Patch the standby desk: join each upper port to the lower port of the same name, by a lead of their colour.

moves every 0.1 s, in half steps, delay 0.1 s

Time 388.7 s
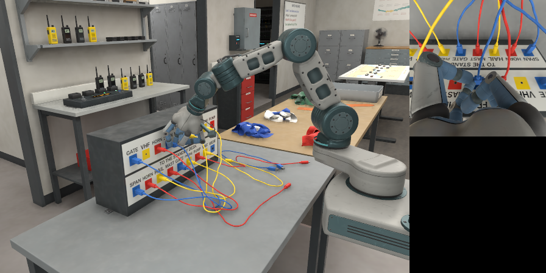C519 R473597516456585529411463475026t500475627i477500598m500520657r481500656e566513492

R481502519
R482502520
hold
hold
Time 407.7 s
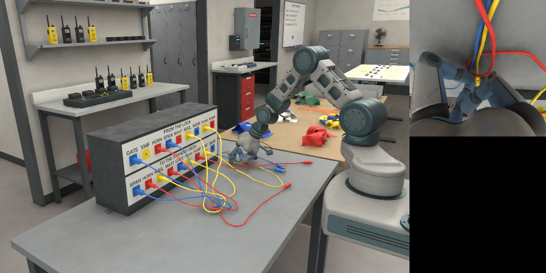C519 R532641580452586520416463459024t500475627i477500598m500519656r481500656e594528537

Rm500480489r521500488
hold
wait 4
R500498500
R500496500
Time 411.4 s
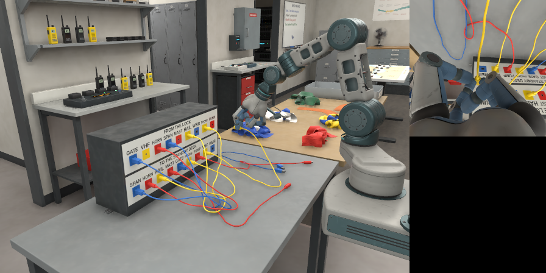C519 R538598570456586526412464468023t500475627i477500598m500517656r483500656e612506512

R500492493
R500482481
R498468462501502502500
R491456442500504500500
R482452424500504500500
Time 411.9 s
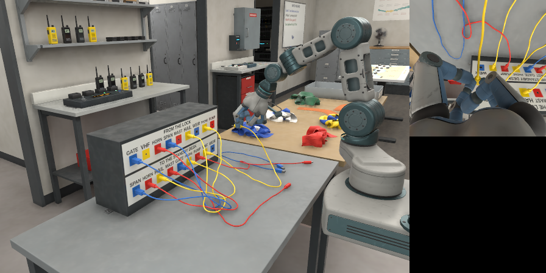C519 R537595566455586526412464468023t500475627i477500598m500517656r483500656e615505508

R472454412e531494462
R466462406500502500500
R460468405498504501500
R450476404
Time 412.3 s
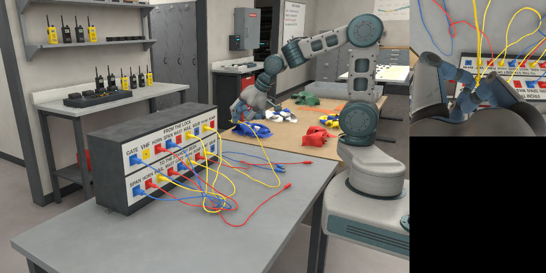C519 R532585548456585527412463470023t500475627i477500598m500517656r483500656e621504499

R447482406499502498500
R446486409
R444490408500502500500
R442494409500502500500
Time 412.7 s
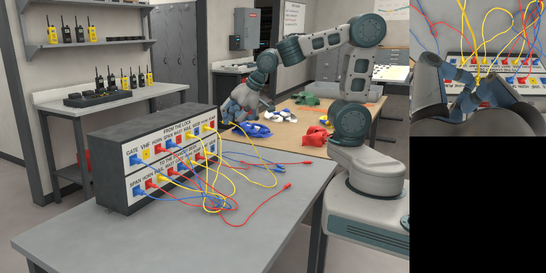C519 R522580528456586528411463472023t500475627i477500598m500517656r483500656e617504497

R440496410500502500500
R440496410500502500500
R436496410500502500500
R435496413
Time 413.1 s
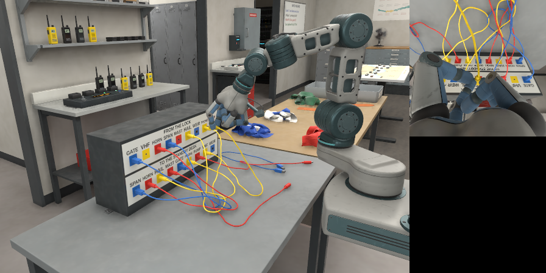C519 R509579508457586528411463474023t500475627i477500598m500517656r483500656e605503495

R432496415500502500500
R429494422
R421494429
R410494449
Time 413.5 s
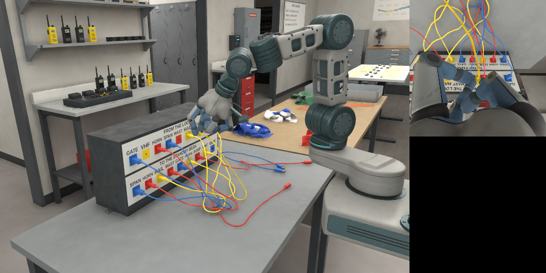C519 R494578490457586529410464475023t500475627i477500598m500517656r483500656e587504486

R402496471
R407500498
R421504516
R445506522
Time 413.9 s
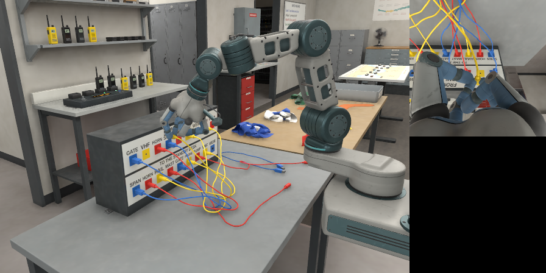C519 R474578483458586529410464476023t500475627i477500598m500517656r483500656e569508477

R468504517
R487500510
R498500504
hold
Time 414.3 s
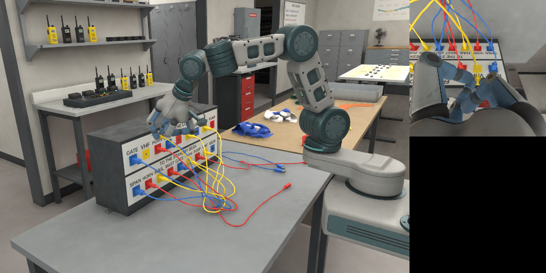C519 R466579486458586529410464475023t500475627i477500598m500517656r483500656e562511476

hold
hold
hold
hold
R498510501500502500500
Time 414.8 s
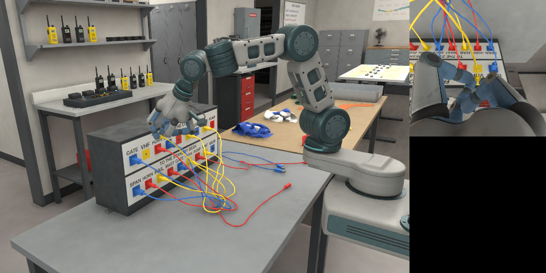C519 R466579486457586529410463475023t500475627i477500598m500517656r483500656e562511477

R498526501
R497548502
R496562505e485518507
R494564506
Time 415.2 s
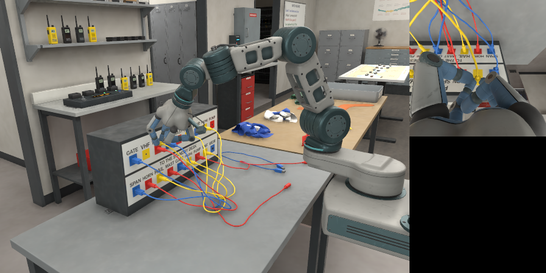C519 R465586487458586529410464476023t500475627i477500598m500517656r483500656e561512477

R493552507
R486534508
R482518513500502500500
R481506514
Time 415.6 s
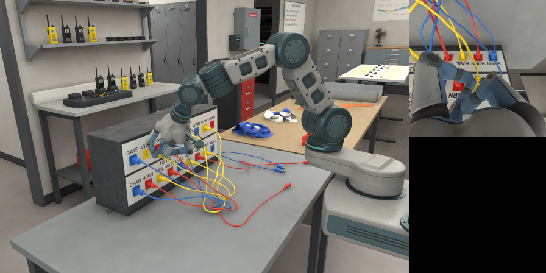C519 R463596488458586530410464476023t500475627i477500598m500517656r483500656e557515477

R481502511
R485498509
R489500509
R494500506
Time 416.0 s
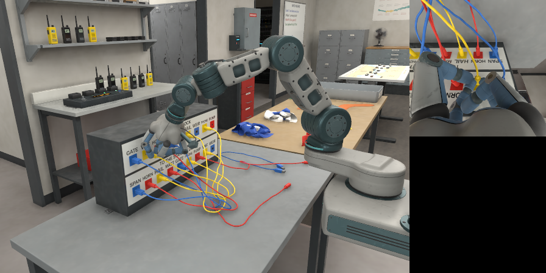C519 R459596491458586530410464477022t500475627i477500598m500517656r483500656e553517478

hold
hold
R494500506
R491500508
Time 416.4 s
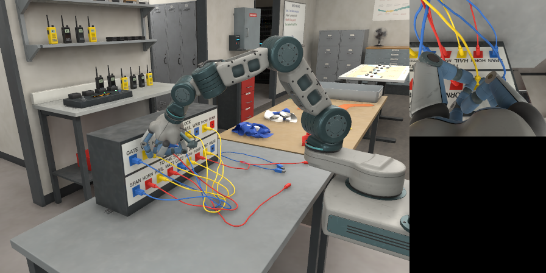C519 R459596491458586530410464477022t500475627i477500598m500517655r483500656e553517478

R490500511
R490500511
R488500512
R487500513
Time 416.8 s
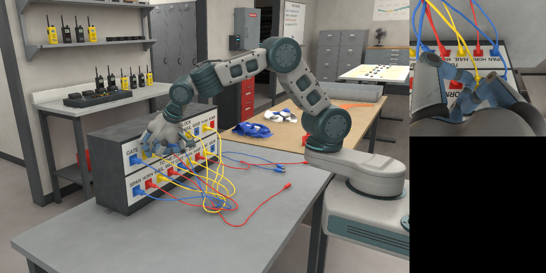C519 R457596492458586529410464476022t500475627i477500598m500516655r484500655e551518478

R489500513
Rm500485492r515500492
R500510504499500498500m500487493r512500493
hold
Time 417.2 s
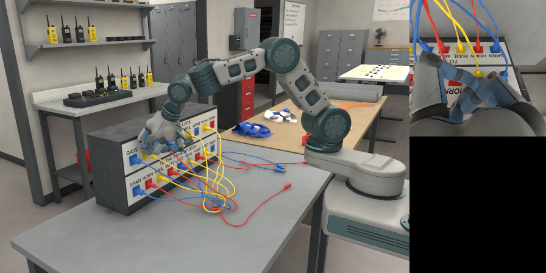C519 R456595494457585530410463476016t500475627i477500598m500511652r491500651e551518478

hold
Rm500488493r511500493
hold
R498500501500500500500
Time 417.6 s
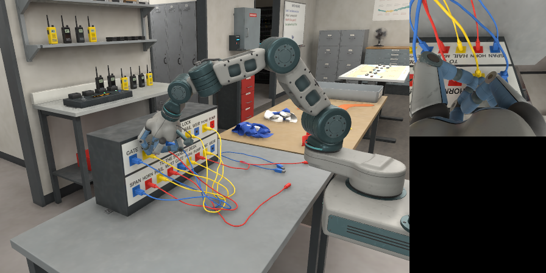C519 R456595494457585529410462476016t500475627i477500598m500511652r492500651e551518479

hold
hold
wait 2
Rm500515505r485500506
Rm500517505r483500506
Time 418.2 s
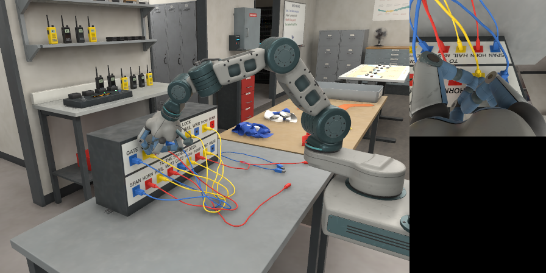C519 R455595494457585529410462476016t500475627i477500598m500510652r492500651e551518479

R500502500m500517505r483500505
Rr488500503
Rm500507502
Rm500510503r493500501
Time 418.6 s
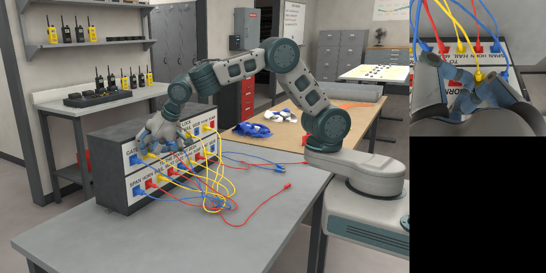C519 R456595494457585529410463476030t500475627i477500598m500524656r476500657e551518479

Rm500513503r491500502
Rm500515503r489500502
Rm500516504r488500502
Rm500516504r489500503
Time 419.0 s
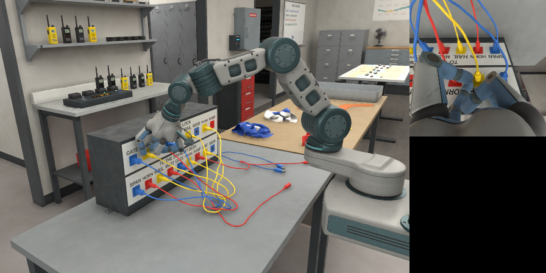C519 R456595493457585529410463476034t500475627i477500598m500528657r472500657e551518478

Rm500514504r491500503
hold
hold
R496500505
R499502503
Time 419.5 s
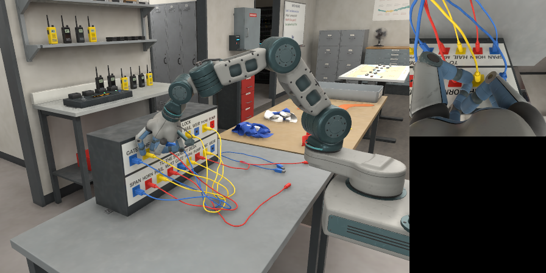C519 R456595493457585529410463476037t500475627i477500598m500531658r469500658e551518478

R506508499
R511512495
R514512492m500489496r509500497
R514508492m500479493r510500497
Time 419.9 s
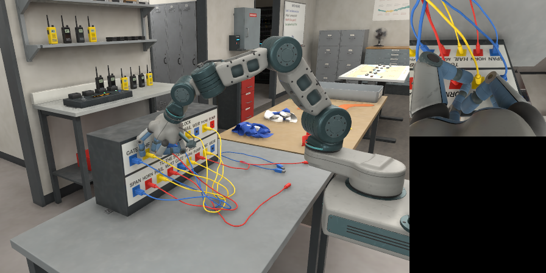C519 R458597492457585529410462476044t500475627i477500598m500539660r462500660e553517478

R512506493r509500498
Rr503500499
hold
hold
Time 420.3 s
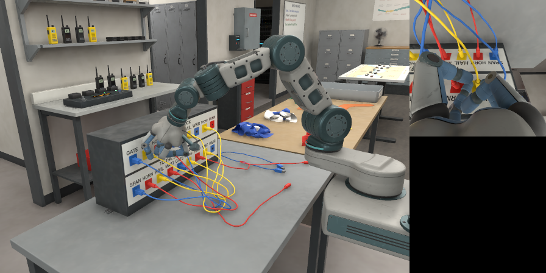C519 R460598491456585529410462476026t500475627i477500598m500521655r472500657e554517478

R505500497
R509502492501498497500
hold
hold
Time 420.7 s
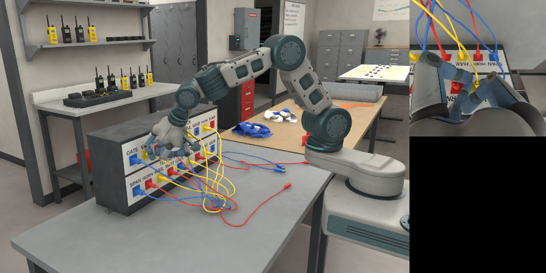C519 R461598490457586529410463475024t500475627i477500598m500518654r472500657e554517478

hold
Rm500490500r510500501
Rm500486496r517500496
Rm500485495r517500495
Rm500483491r520500491
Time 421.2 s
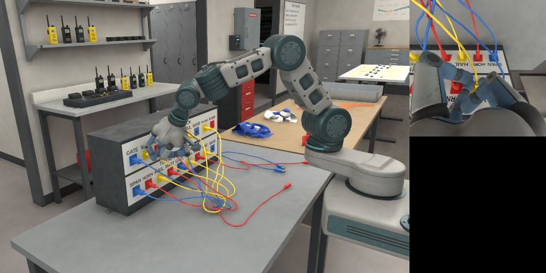C519 R461598490457586529410464475018t500475627i477500598m500512654r479500657e554517478

Rm500482490r521500488
Rm500483489
Rm500484490
hold
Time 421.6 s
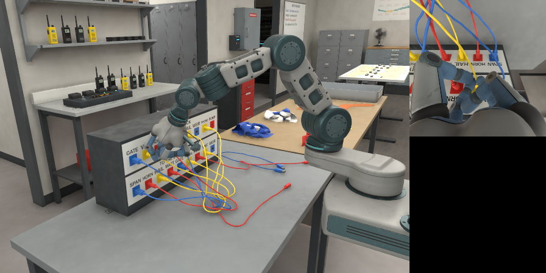C519 R461598490457586529410463475014t500475627i477500598m500508653r483500656e554517478

hold
R499498498
R493496497
R491496501
R490496506
R489498509
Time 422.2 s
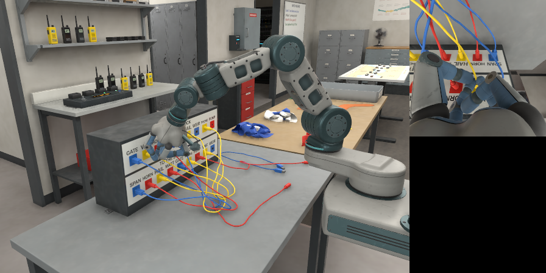C519 R461598489458586529410464476013t500475627i477500598m500508652r484500656e553517477

R486500511
R484500512
R485500514
R483500515
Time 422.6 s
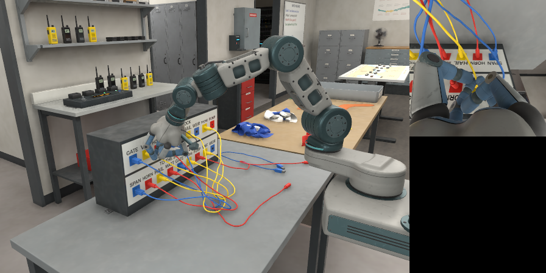C519 R460598490458586529410464476013t500475627i477500598m500507652r484500655e553517477

R481500519
R481500519
R481500519
hold
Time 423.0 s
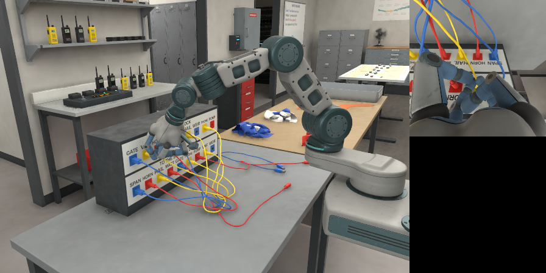C519 R460598490458586529410465475012t500475627i477500598m500507652r485500655e552518477

hold
R484500517
R487500513
R490500511
R493500507
R495500503
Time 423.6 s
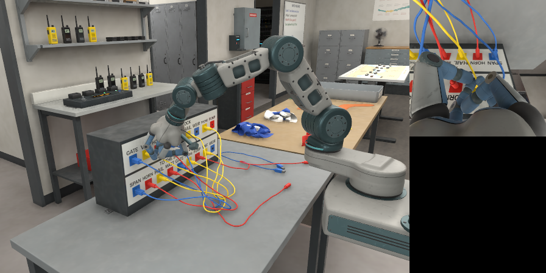C519 R460598490458586529410464476012t500475627i477500598m500507652r485500655e553517478

R498500501
R502500499
R503500498
R502500496
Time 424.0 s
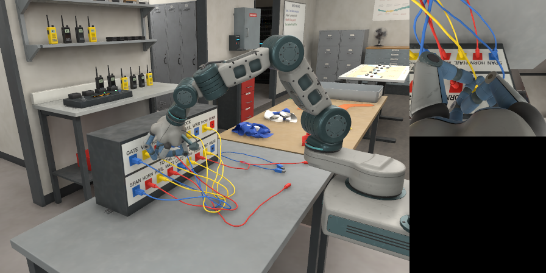C519 R460598490457586529410464476013t500475627i477500598m500507652r484500655e553517477

hold
Rm500487492
Rr520500488
Rm500508502r499500498
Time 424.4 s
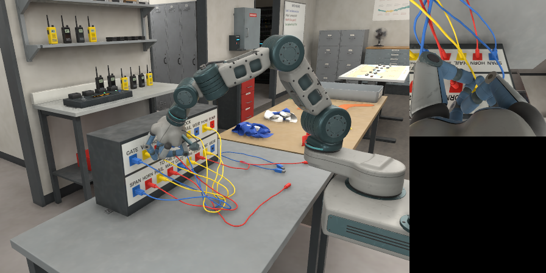C519 R460598490457586529410463476012t500475627i477500598m500506652r483500656e553517477

Rm500510500r490500499
Rm500510500
R500498500m500510499r490500498
Rm500513501r491500500
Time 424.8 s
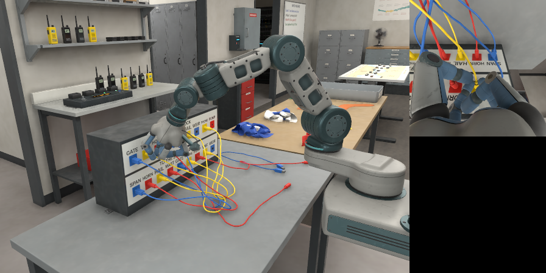C519 R460598489457586529410464475020t500475627i477500598m500515652r476500655e554517477

Rm500513504r496500502
Rm500509505r499500503
hold
Rr502500502
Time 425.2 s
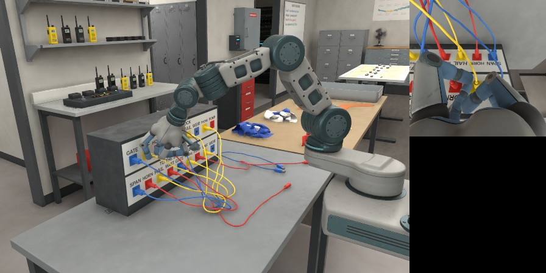C519 R460598489457586529410464475033t500475627i477500598m500528656r470500656e554517477

Rm500500501
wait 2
R513492499500504500500
R531482497500508500500
R561482500500518500500
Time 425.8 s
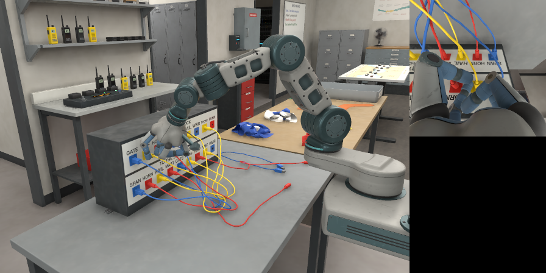C519 R461597489458586530410464476034t500475627i477500598m500528657r472500658e554516477

R586488506500528500500
R599496512500536500500
R599504517500538500500
R596510519499538498500
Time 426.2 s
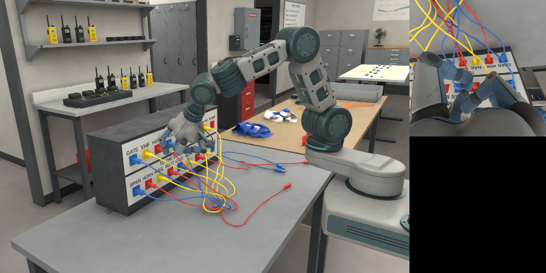C519 R478594490463585537407463493034t500475627i477500598m500528657r472500658e565511477

R595512521499538498500
R595512521501540497500
R593514522501540497500
R592516524501540497500
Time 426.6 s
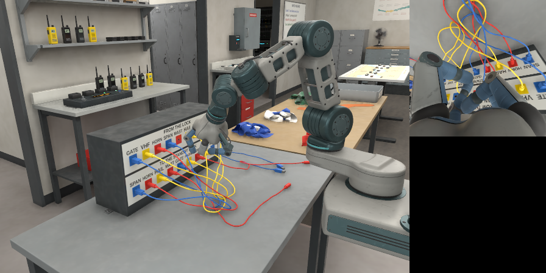C519 R499596495474586545409463519034t500475627i477500598m500528657r472500658e573508479

R593518525500538500500
R593518525500538500500
R593518525499540498500
R591520526499540498500
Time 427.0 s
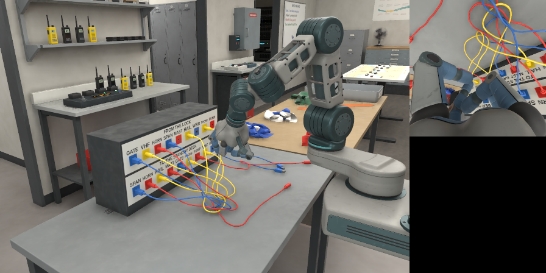C519 R519600500488585551418462544034t500475627i477500598m500528657r472500658e581506482

R591520526499540498500
R589520527499538498500
R589522527499538498500
R589522527499540498500e531502523
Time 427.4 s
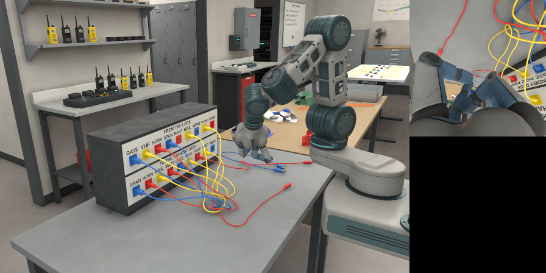C519 R539604506503586552435462566034t500475627i477500598m500528657r472500658e588505486

R587522527499540498500e536508520
R586524529499540498500e537510518
R585528528499540498500e533506515
R579536526499540498500e522508512
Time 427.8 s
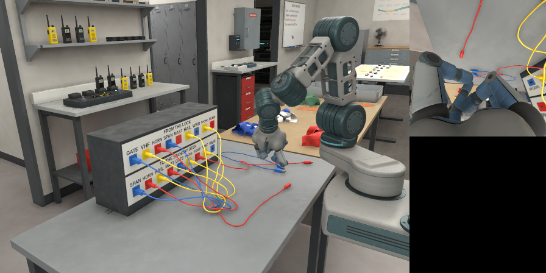C519 R558609512518586548456463582034t500475627i477500598m500528657r472500658e595506490

R567546525499540498500e508512509
R540562515498534501500
R510572505498524501500
R497560502500512500500
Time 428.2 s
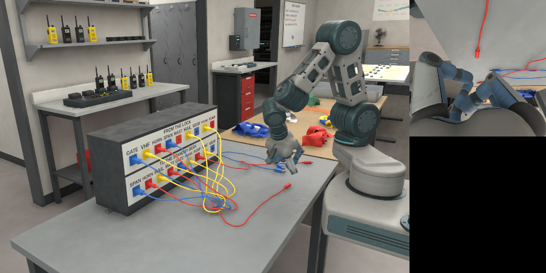C519 R573620517531586541481463591034t500475627i477500598m500528657r472500658e596509492

R498540501498504501500
R502518499498502501500
hold
R497500499
